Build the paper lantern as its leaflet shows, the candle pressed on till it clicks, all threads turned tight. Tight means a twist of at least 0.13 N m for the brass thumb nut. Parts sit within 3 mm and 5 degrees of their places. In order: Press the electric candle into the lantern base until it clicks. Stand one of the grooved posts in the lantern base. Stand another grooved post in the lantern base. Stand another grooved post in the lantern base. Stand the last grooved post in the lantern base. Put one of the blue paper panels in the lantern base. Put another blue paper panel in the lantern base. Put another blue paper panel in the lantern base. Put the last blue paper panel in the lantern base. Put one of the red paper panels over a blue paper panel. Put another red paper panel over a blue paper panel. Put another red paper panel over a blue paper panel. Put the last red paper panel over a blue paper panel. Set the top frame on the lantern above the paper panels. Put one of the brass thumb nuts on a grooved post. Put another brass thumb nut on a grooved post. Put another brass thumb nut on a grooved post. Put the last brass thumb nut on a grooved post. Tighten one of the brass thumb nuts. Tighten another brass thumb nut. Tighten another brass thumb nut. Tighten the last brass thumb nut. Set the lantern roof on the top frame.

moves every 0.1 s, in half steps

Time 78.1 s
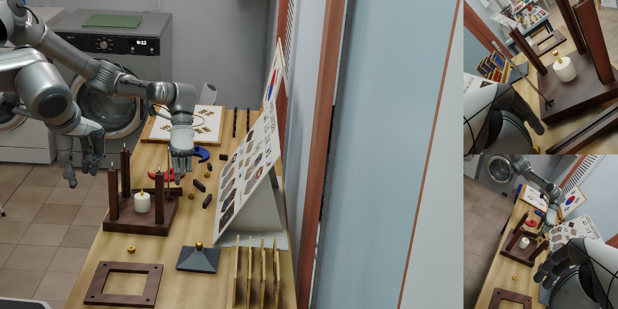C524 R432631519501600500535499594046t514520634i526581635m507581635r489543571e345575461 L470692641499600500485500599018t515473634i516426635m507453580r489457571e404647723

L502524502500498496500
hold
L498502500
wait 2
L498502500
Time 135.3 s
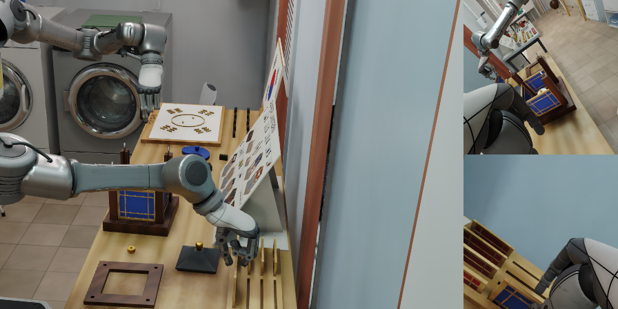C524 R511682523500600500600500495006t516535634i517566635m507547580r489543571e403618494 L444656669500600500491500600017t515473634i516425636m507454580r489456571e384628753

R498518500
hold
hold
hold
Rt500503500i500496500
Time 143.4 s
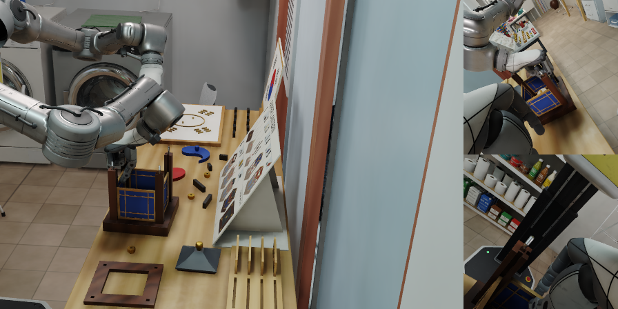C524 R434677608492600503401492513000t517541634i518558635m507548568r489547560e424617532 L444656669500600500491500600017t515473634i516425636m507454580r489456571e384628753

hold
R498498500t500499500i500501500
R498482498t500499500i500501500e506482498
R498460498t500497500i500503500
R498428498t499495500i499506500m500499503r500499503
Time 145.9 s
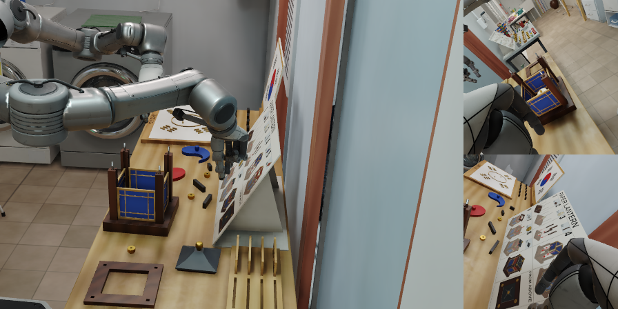C524 R506651568498600501547500588006t516535634i517566636m507547580r489544571e419594507 L444656669500600500491500600017t515473634i516425636m507454580r489456571e384627753

R593504445498554496500e522500537
R588512448498556498500e522498543
R580524454498558498500
R564542465498558496500
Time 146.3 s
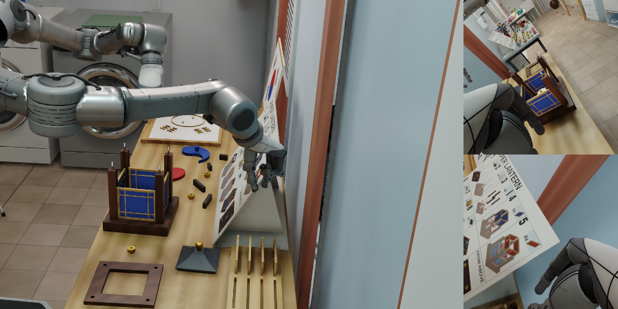C524 R524653558498600502576500565006t516535634i517566636m507547580r489544571e424594517 L444656669500600500491500600017t515473634i516425636m507454580r489456571e384628753

R547558474498558496500
R529574483496558496500
R519586489496558496500
R512596495498556498500
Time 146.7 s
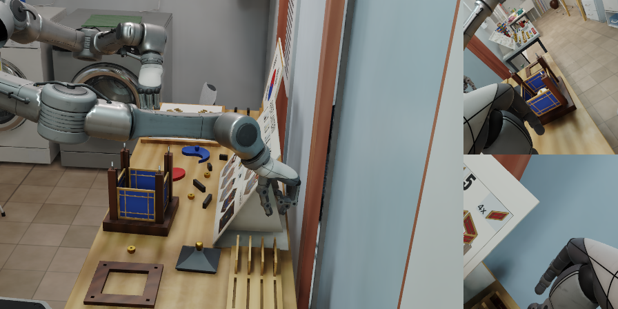C524 R534668552499600501598501520006t516535634i517566636m507547580r489544572e426602524 L444656669500600500491500600017t515473634i516425636m507454580r489456571e384628753

R506596498498550498500
R502582500498532498500
R500558502498512498500
R498530502
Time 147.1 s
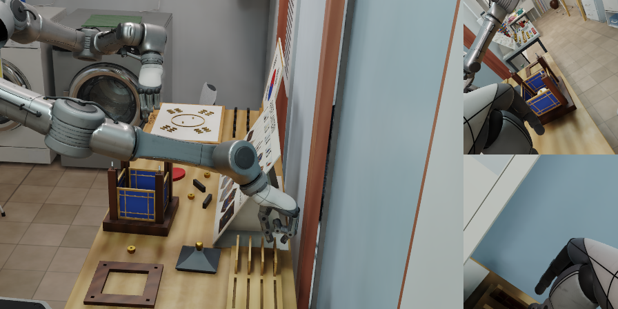C524 R535684552499600502600501496006t516535634i517566636m507547580r489544572e426613534 L444656669500600500491500600017t515473634i516425636m507454580r489456571e385628753

R496510500498500498500
hold
R496502500
R496504500
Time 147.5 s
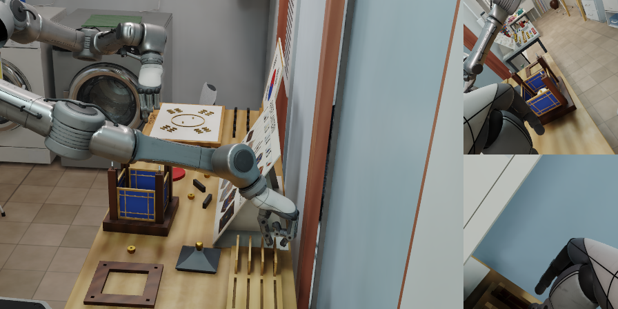C524 R535686552500600501600500495006t516535634i517566636m507547580r489544572e426614534 L444656669500600500491500600017t515473634i516425636m507454580r489456571e384628753

R496514500500500498500
R496524500
R496530500498500498500
R498528500
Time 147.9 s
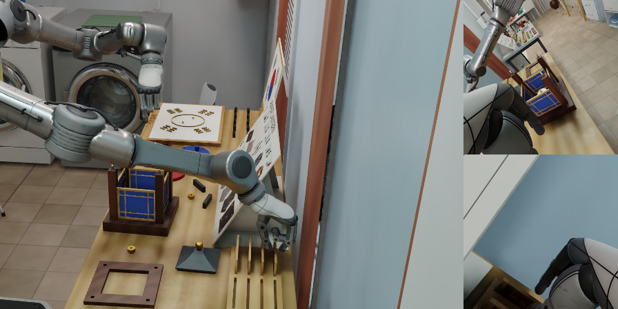C524 R535691552501600500600499496006t516535634i517566636m507547580r489544572e425617536 L444656669500600500491500600017t515473634i516425636m507454580r489456571e384628753

R498518500
hold
R496500498
hold
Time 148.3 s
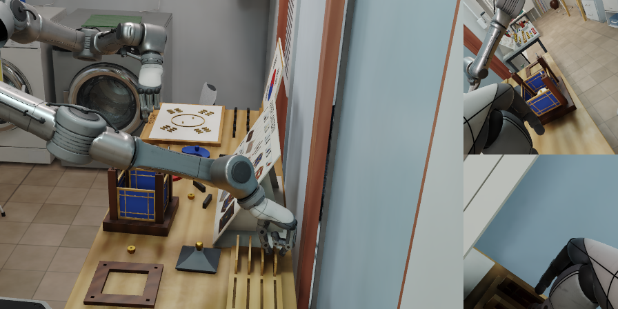C524 R535693552501600500600499495006t516535634i517566636m507547580r489544572e425618538 L444656669500600500491500600017t515473634i516425636m507454580r489456571e384628753

Rt500501500i500498500
Rt501504500i501495500
hold
Ri501495500
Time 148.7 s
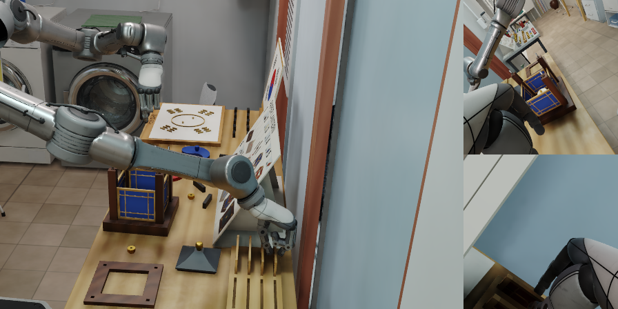C524 R535693552501600500600499495000t516538634i518562636m507547580r489544572e425618538 L444656669500600500491500600017t515473634i516425636m507454580r489456571e384628753

Rt500503500i500495500
R496500498500500498500t500503501i500495500
R496500498500500494500i500495500e499496484
R496500498500500492500t500501499e495500480
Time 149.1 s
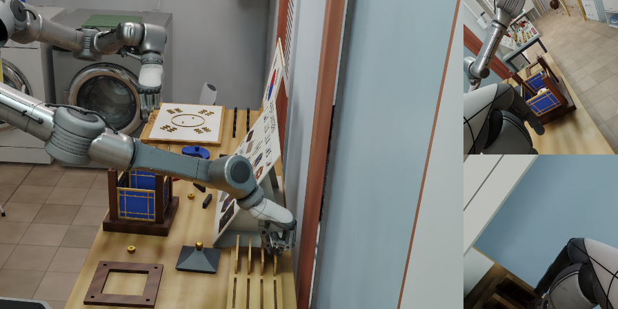C524 R535693552503600499600497495000t517540635i517559636m507547580r489544572e425618536 L444656669500600500491500600017t515473634i516425636m507454580r489456571e384627753

R496498500502500492500t500506497i501493497m500500498r500500498e493504478
R496486500502500494500t501511496i502490496m500500496r500500497
R498466500t501514495r500500497
R496440500t501514495i501494497m500500497r500500497
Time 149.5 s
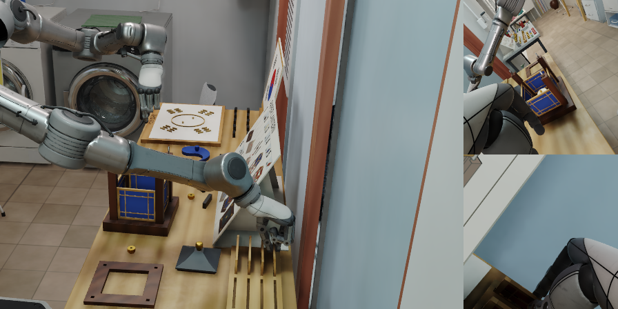C524 R535691552507600500600493495000t516538635i518554635m507547577r489544569e424617530 L444656669500600500491500600017t515473634i516425636m507454580r489456571e384628753

R494418502t502513496i501495497m500500497r500500497
R494406500t502512496i501494497m500500497r500500497
R494398502t501512496i501494497m500500497r500500497e504436468
R494396502500502502500t502513496i501495497m500500497r500501497e503430474
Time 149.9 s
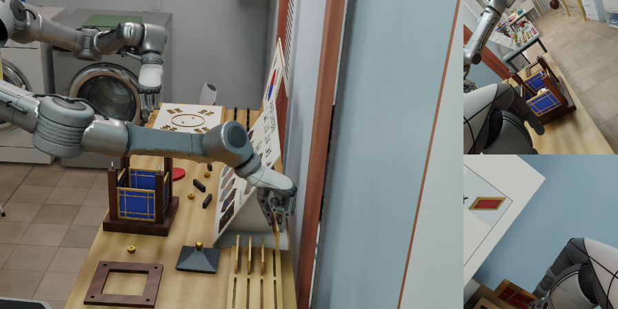C524 R535672552508600500600492495000t516538634i518554635m507547573r489544566e424605521 L444656669500600500491500600017t515473634i516425636m507454580r489456571e384627753

R494394502
R492396504t502513496i501495497m500500497r500501497
R490396504
R484398509
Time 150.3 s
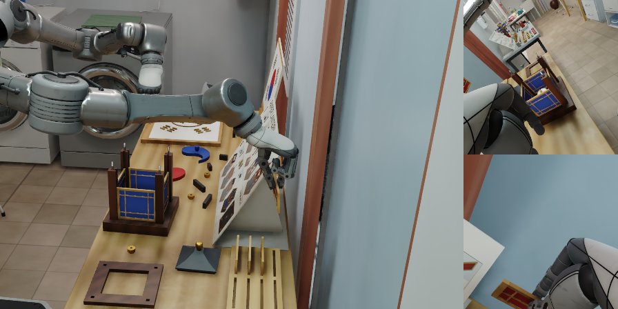C524 R533646553507600499600493494000t516538634i518554635m507547570r489545562e424592516 L444656669500600500491500600017t515473634i516425636m507454580r489456571e384628753

R473402519500502500500t502513496m500501498r500501499e495442484
R454422534e489448479 Le500496500
R434444547e485462473
R423472556e485480475
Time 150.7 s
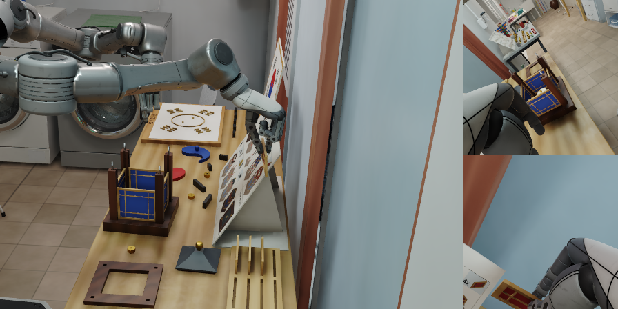C524 R524629560508600499599492493000t516538634i518554635m507548568r489546561e421582510 L444656669500600500491500600017t515473634i516425636m507454580r489456571e384627753

R419488562e489490483
R417500564500502504500e494494490
R415502564e496494494
R413504564e500500500
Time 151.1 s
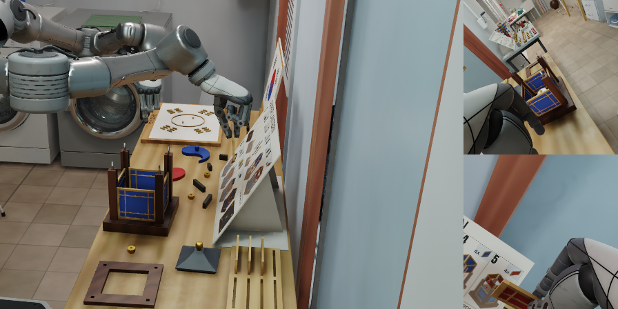C524 R506627574508600499599492492000t516538634i518554635m507548568r489546561e419580506 L444656669500600500491500600017t515473634i516425636m507454580r489456571e385627753

R415504564e504496508
R415504566
R415504566500502502500
R415502566
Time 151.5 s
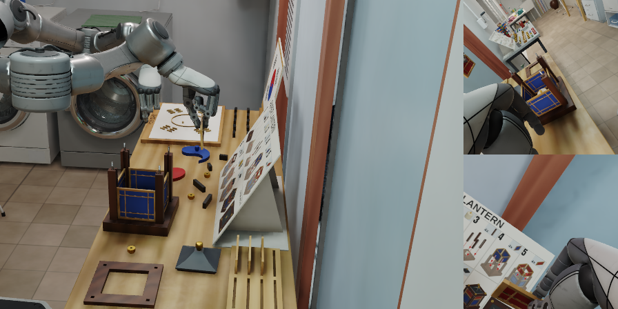C524 R487627587508600499599492492000t516538634i518554635m507548568r489546561e420580508 L444656669500600500491500600017t515473634i516425636m507454580r489456571e385627753

R415508564i501496498m500501500r499501499
R417520562e520508531
R423536560e522516537
R438560547500502502500e520534537
